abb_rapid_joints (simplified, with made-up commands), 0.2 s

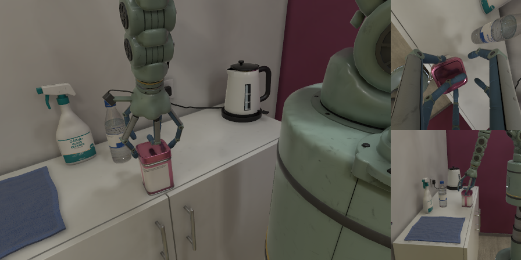R joints -19 14 -7 31 39 -2 75, 485 105 126, 33 -7 -94, 8 -99 10, 93, tips 0 -50 191, 56 -18 191, 34 47 192, -29 40 192, 18 6 171. Torso joints 313. Camera -50 360 470, 71 -54 -46, -62 -78 -5
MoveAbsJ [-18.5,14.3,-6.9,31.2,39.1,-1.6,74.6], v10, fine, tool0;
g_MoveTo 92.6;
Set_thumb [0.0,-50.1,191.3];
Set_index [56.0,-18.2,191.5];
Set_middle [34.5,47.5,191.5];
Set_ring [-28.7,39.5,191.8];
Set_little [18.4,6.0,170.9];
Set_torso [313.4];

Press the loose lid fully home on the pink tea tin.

MoveAbsJ [-18.5,14.3,-6.9,31.2,39.1,-1.6,74.5], v10, fine, tool0;
g_MoveTo 107.4;
Set_thumb [0.0,-65.6,190.8];
Set_index [56.3,-18.0,191.5];
Set_middle [34.4,47.9,191.5];
Set_ring [-36.7,50.5,191.8];
Set_little [17.6,6.0,171.3];
